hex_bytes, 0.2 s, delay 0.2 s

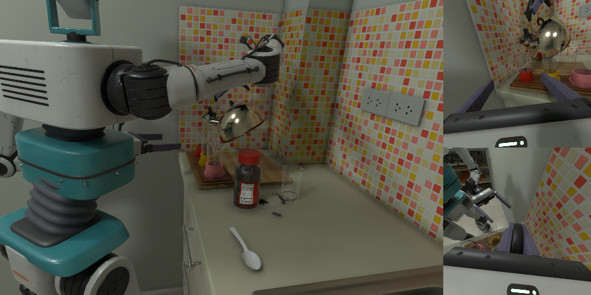R -3 154 1111, -69 69 19, 26 0 96, 21. L -188 339 1064, 76 13 63, 64 1 -77, 128. Base. Camera 437, 2 32 95, 100 -5 0

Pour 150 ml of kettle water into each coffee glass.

8027FA7FE800800800FFF800800800800800800000800800800
